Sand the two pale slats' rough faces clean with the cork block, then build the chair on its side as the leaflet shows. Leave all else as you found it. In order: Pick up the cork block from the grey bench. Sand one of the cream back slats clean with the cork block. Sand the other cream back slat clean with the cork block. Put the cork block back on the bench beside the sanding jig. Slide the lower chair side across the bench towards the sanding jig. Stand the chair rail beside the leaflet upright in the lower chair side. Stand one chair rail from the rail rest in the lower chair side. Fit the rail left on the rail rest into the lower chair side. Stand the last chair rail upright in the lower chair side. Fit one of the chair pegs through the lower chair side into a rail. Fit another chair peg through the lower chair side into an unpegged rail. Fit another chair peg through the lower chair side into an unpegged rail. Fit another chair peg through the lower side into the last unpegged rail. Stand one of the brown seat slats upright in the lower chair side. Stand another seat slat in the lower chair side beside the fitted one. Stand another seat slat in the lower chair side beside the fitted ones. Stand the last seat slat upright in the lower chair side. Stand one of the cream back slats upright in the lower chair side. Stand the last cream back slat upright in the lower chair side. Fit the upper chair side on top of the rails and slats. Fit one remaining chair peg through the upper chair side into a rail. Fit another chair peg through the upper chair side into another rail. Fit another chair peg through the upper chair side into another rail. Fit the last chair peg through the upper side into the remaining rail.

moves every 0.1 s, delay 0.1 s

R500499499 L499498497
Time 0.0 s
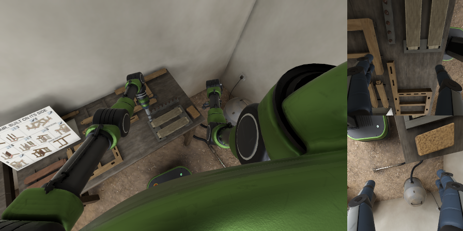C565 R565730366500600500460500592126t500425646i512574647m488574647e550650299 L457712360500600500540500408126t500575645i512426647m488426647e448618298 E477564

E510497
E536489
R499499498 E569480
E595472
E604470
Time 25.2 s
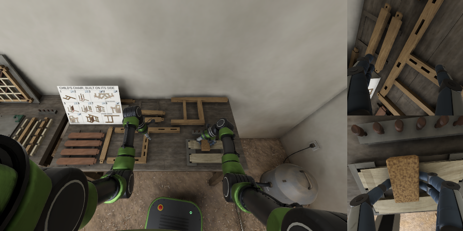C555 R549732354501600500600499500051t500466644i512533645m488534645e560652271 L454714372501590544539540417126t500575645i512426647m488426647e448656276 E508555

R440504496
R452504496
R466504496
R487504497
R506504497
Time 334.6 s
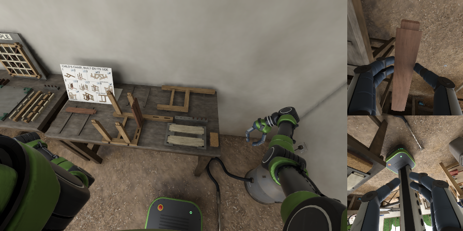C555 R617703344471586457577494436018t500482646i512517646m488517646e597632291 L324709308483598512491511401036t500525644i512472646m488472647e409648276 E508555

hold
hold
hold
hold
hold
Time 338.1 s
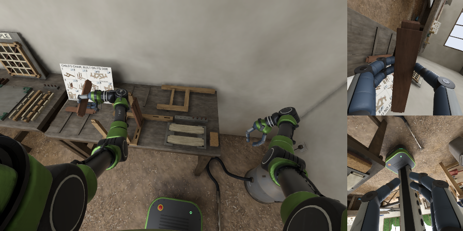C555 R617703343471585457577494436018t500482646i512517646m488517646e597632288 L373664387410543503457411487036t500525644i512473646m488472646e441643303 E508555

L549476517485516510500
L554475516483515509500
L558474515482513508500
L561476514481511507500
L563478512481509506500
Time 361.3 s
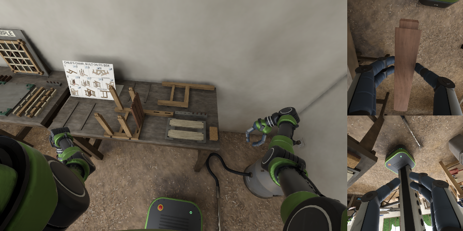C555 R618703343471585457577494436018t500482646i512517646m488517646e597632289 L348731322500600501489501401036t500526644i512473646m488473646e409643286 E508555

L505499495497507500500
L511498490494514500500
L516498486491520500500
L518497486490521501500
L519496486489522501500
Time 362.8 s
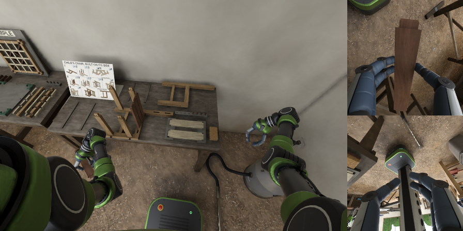C555 R617703343471585457577494436018t500482646i512517646m488517646e597632289 L372725311475589462428457446036t500526644i512473646m488473646e438656270 E508555

L529491501487518507500
L529492503486518507500
L528492504486518507500
L528492506485517507500
L528491507485516506500
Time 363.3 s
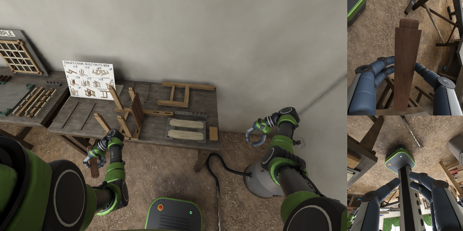C555 R617703343471585457577494436018t500482646i512517646m488517646e597632289 L385721313453575453423439480036t500526644i512473646m488473646e444658265 E508555

L528490509484516506500
L529488509484516505500
L529486510483516505500
L530485511483515504500
L531483512482515503500
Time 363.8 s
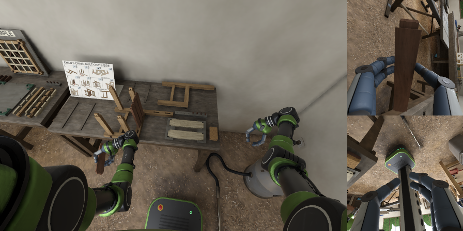C555 R617703343471585457577494436018t500482646i512517646m488517646e597632289 L396716317438560450427433511036t500526644i512473646m488473646e447658264 E508555

L532482513482515503500
L533480514482515502500
L533478514482515502500
L533476514482515502500
L533476514482515502500
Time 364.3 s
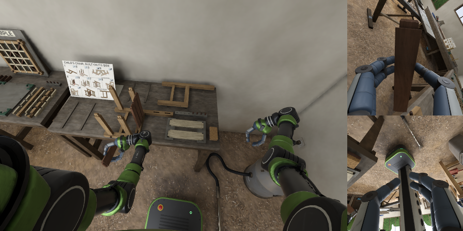C555 R617703343471585457577494436018t500482646i512517646m488517646e597632289 L409707323425544451435438544035t500526644i512473646m488473646e450658265 E508555

L533475515483515502500
L532475516483516502500
L531475518484517502500
L529476519484517503500
L528477522485517504500
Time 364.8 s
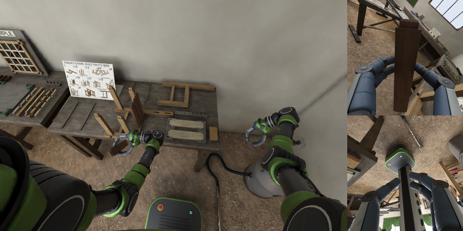C555 R617703343471585457577494436018t500482646i512517646m488517646e596632289 L424696332412529463453452574035t500526644i512473646m488473646e452658264 E508555

L526479525485517505500
L524482530485518505500
L522485533485518506500
L520489537486518507500
L519492541486517508500
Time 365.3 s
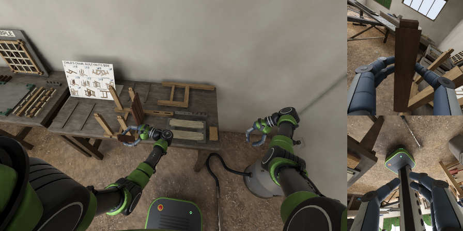C555 R617703343471585457577494436018t500482646i512517646m488517646e596632289 L433689345403516480476466591035t500526644i512473646m488473646e455657266 E508555

L517496545486517509500
L516500548485516509500
L514503550485516509500
L510506551485515509500
L501508544487513507500t500472490m500526490
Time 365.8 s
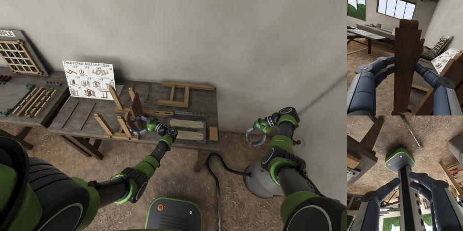C555 R617703343471585457577494436018t500482646i512517646m488517646e596632288 L440689366400500501501486599035t500526644i512473646m488473646e461654277 E508555

L493510534490510505500
L491508520494506502500
hold
hold
L498500499500501500500
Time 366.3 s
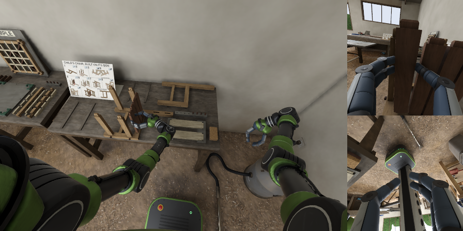C555 R617703343471585457577494436018t500482646i512517646m488517646e596632288 L439691375401496510510496599036t500527645i512474646m488474646e462652283 E508555

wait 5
L498499499
hold
hold
L498500498500500501500
L497501498
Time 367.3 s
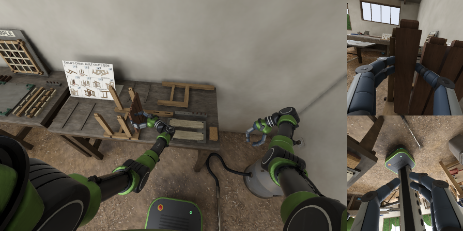C555 R617703343471585457577494436018t500482646i512517646m488517646e596632288 L438692376401496511511496599036t500527645i512474646m488474646e461652282 E508555

L497501498501500501500
hold
hold
hold
hold
L499500498
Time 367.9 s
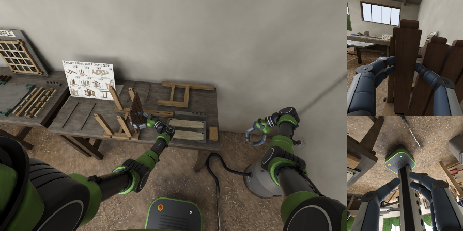C555 R617703343471585457577494436018t500482646i512517646m488517646e596632288 L438692375401495511511495599036t500527645i512474646m488474646e461652283 E508555

L498501498
L498503499
L498504499
L498505499
L498506499
L498507499
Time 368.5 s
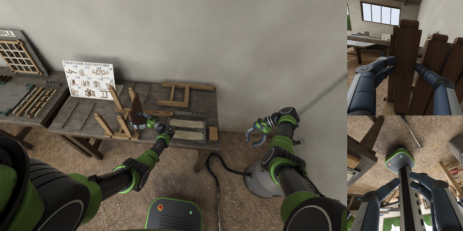C555 R617703343471585457577494436018t500482646i512517646m488517646e596632288 L437694375401495511511495599036t500527645i512474646m488474646e462652284 E508555

L499507499
L499506499
L499505500
L499504499
L498503499
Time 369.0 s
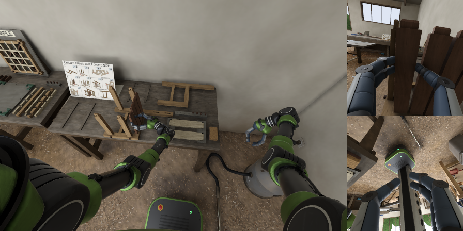C555 R617703343471585457577494436018t500482646i512517646m488517646e596632289 L437696376401495511511495599036t500527645i512474646m488474646e463650287 E508555

L498499499
L498499499
hold
hold
hold
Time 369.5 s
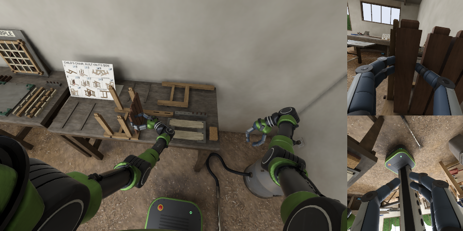C555 R617703343471585457577494436018t500482646i512517646m488517646e596632288 L437696375401495511511495599036t500527645i512474646m488474646e463651286 E508555

hold
L499500497t500483495i500515496m500514496
L498500497t500498500i500502500m500501500
Lt500501500i500499500m500499500
Lt500502500i500497500m500497500
Lt500503500i500497500m500497500
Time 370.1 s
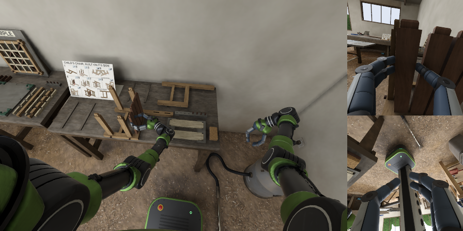C555 R617703343471585457577494436018t500482646i512517646m488517646e596632288 L437696375401495511511495599040t500529646i512472647m488473646e462651285 E508555

L499499499t500505500i500494500m500494500
Lt500505500
hold
hold
hold
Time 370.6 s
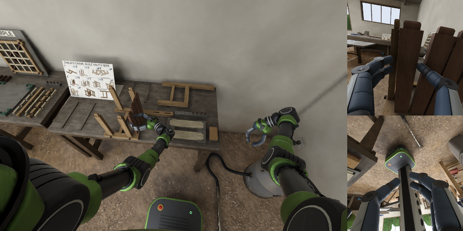C555 R617703343471585457577494436018t500482646i512517646m488517646e596632288 L437696375401495511511495599051t500535645i512467646m488467646e462651285 E508555

L512499497
L523495494502500500500
L526478491508498501500
L519459488515495500500
L506444491519493499500
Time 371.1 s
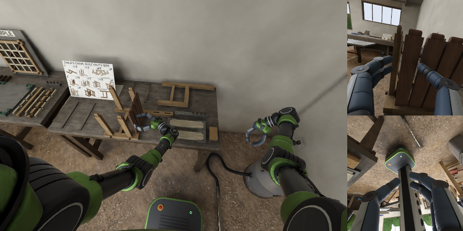C555 R617703343471585457577494436018t500482646i512517646m488517646e596632288 L445688372400494507508485599051t500535645i512466646m488466646e464651284 E508555

L495438496521492497500
L481438502521492496500
L470441506521493495500
L462445508520494494500
L458447509520495493500
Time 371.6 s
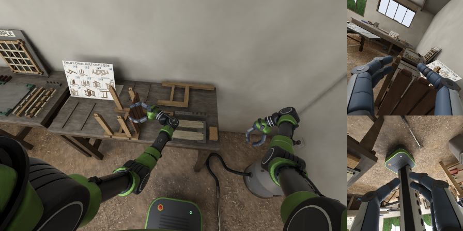C555 R617703343471585457577494436018t500482646i512517646m488517646e596632288 L438666373400500497497459591051t500535645i512466646m488466646e461653281 E508555

L456448508520496492500
L455450508520497492500
L453451508520498492500
L455455507518498493500
L467468504513499495500
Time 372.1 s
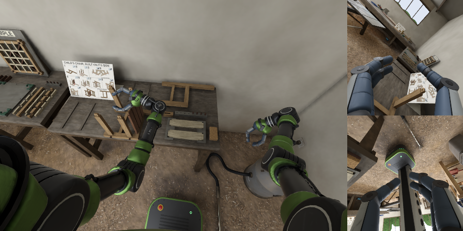C555 R617703343471585457577494436018t500482646i512517646m488517646e596632288 L417644377401515494486434574051t500535645i512466646m488466646e456653283 E508555

L482483501
L494494500
hold
hold
hold
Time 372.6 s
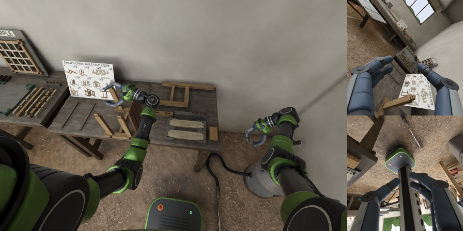C555 R617703343471585457577494436018t500482646i512517646m488517646e596632288 L415641378401516495485432571051t500535645i512466646m488466646e454653284 E508555

B500502500
B502507500
B504515500
B506524500
B507532500
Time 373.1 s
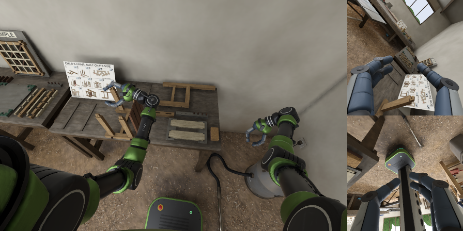C555 R616704343471585457577494436018t500482646i512517646m488517646e596632288 L414641378401515495485431571051t500535645i512466646m488466646e454653284 E508555

B509539500
B511546500
B513552500
B514557500
B515562500
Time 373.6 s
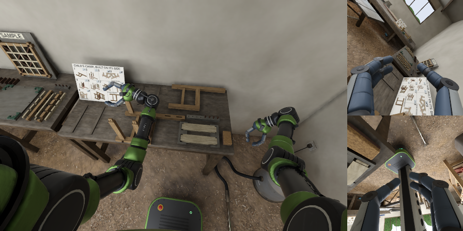C555 R617703343471585457577494436018t500482646i512517646m488517646e596632289 L414641378401516495485432571051t500535645i512466646m488466646e454653284 E508555

B515566500
B516568500
B517570500
B517572500
B517572500
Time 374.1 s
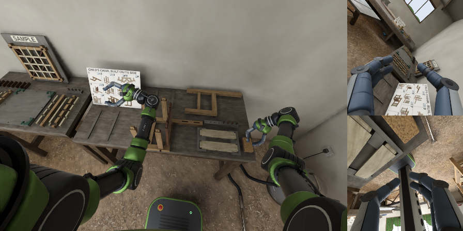C555 R617703343471585457577494436018t500482646i512517646m488517646e596632288 L415641378401516495485432571051t500535645i512466646m488466646e454653284 E508555

B517570500
B517568500
B516565500
B515561500
B513557500
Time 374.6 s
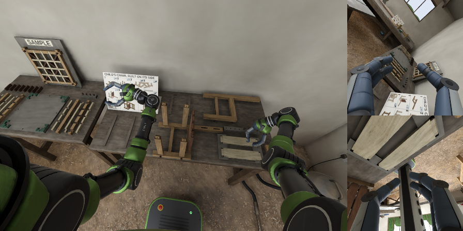C555 R618703343471585457577494436018t500482646i512517646m488517646e597632288 L415641378401516495485432571051t500535645i512466646m488466646e455653283 E508555

B512551500
B511545500
B509538500
B507531500
B505522500
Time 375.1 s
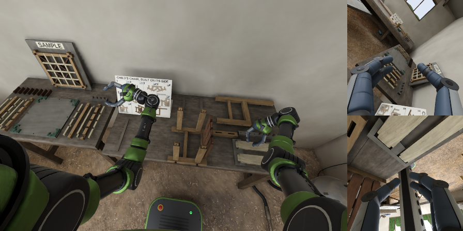C555 R618703342471585457577494436018t500482646i512517646m488517646e598632288 L415641377401516495485432572051t500535645i512466646m488466646e456653283 E508555

B504514500
B502507500
hold
hold
hold
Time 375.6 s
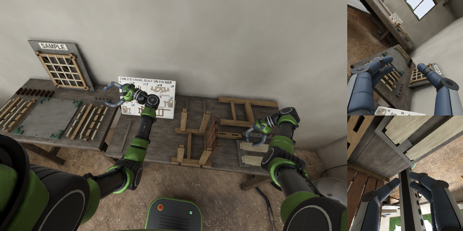C555 R617703343471585457577494436018t500482646i512517646m488517646e596632288 L415641378401516495485432571051t500535645i512466646m488466646e454653283 E508555

hold
hold
R504504495502507496500t500497499i500504500m500504500
R510510490504513493500t500488499i500512500m500512500
R516515485505518490500t500481500i500520501m500520501
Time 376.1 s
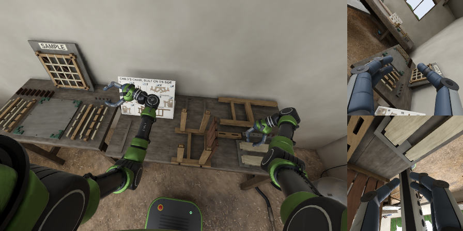C555 R619705342471587460572492432026t500478645i512521646m488521646e596635285 L415641378401516495485432571051t500535645i512466646m488466646e455653283 E508555

R517516484506520490500t500479500i500522500m500522500
R517516484506520489500t500485500
R516516484506520489500
R516516485505520489500i500503500
R516516485505520489500m500501500
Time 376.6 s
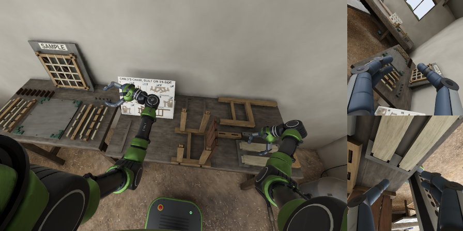C555 R627713336476594477545490411068t500457645i512542646m488542646e590646272 L415641378401516495485432571051t500535645i512466646m488466646e455653284 E508555

R517516485506520489500
R517516485506520489500
R517516485506520489500
R516516485506520489500
R516516486506520489500
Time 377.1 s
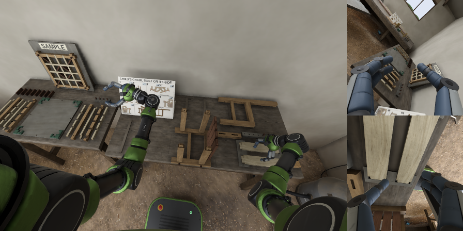C555 R634720331485598489519492402069t500456645i512542646m488542647e583652261 L415641378401516495485432571051t500535645i512466646m488466646e454653284 E508555

R516517485506520488500
R516517486505519488500
R515516486505518489500
R511510490504513492500
R505505494
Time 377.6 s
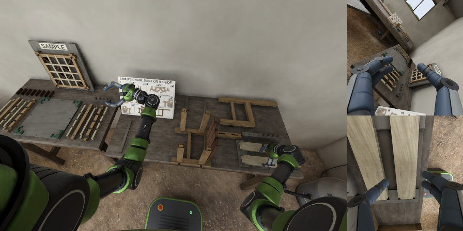C555 R641727326499600499491499400069t500456645i512542646m488542647e576655253 L415641378401516495485432571051t500535645i512466646m488466646e455653284 E508555

hold
hold
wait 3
R498499499
hold
R498500499
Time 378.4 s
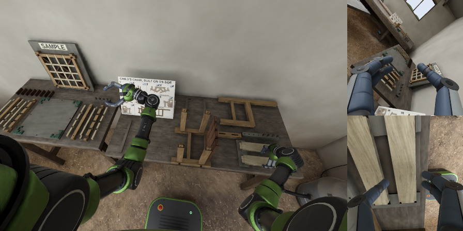C555 R642727325500600500489500401069t500456645i512542646m488542647e575656252 L415641378401516495485432571051t500535645i512466646m488466646e455653284 E508555

hold
hold
R500507500
R501516500
R501522500
R501522499t500504500i500496500m500496500
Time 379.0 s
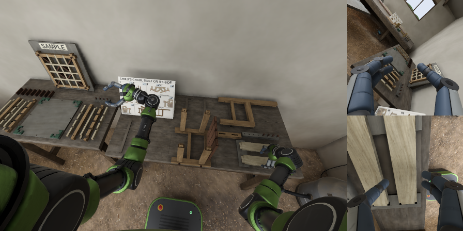C555 R642730325500600500489500401069t500456645i512542646m488542647e576655253 L415641378401516495485432571051t500535645i512466646m488466646e455653284 E508555

R501519499500501500500t500505500i500495500m500495500
R500515499t500505500i500495500m500495500
R500509499t500505500i500495500m500495500
R499504499t500505500i500495500m500495500
Rt500501500i500499500m500499500
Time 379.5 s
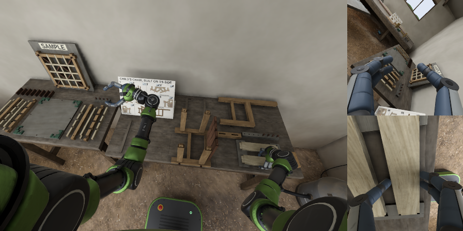C555 R642738325500600500488499401058t500462645i512537647m488537647e578655254 L415641378401516495485432571051t500535645i512466646m488466646e455653284 E508555

R499500499t500511498i500491499m500491499
Rt500524494i500482497m500482497
Rt500533489i500474494m500474494
hold
R499500499t500533489i500473493m500473493
Rt500532489
R499499499
R499496499
R499492499
R500485500
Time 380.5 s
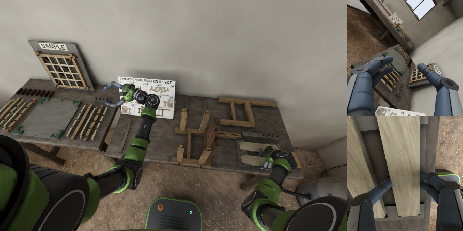C555 R642737325500600499488499401053t500465644i512536646m488536646e577655254 L415641378401516495485432571051t500535645i512466646m488466646e455653284 E508555

R500480499
R500483499
R499490499
hold
hold
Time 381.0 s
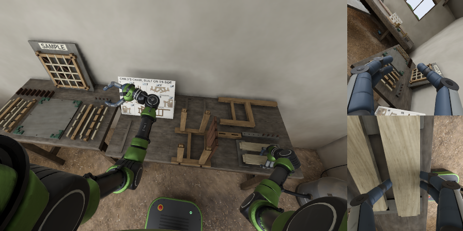C555 R642732325500600500488500401053t500465644i512536646m488536646e576655253 L415641378401516495485432571051t500535645i512466646m488466646e455653284 E508555

hold
hold
R497492504504495499500
R495486510509491497500
R493482515513487495500
R491482518515485494500
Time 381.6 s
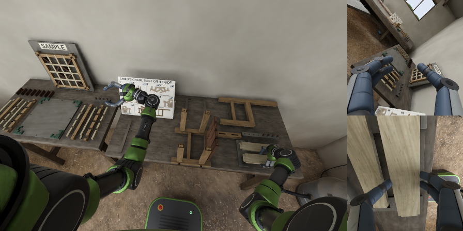C555 R641729328502600508497508400053t500465644i512536646m488536646e575656252 L415641378401516495485432571051t500535645i512466646m488466646e454653284 E508555

R490482519515485492500
R489482520516485492500
R488482520516485491500
R487482520516485491500
R486481521515485490500
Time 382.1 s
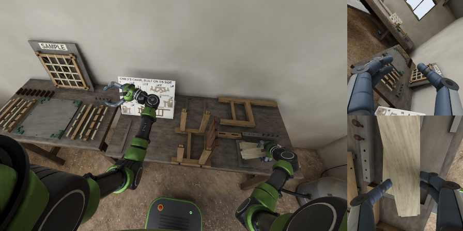C555 R637722338510595531521528406053t500465644i512536646m488536646e571657248 L415641378401516495485432571051t500535645i512466646m488466646e455653284 E508555

R485482520515485489500
R484483520515486489500
R483484520515486488500
R482485519515487488500
R480487519515487487500
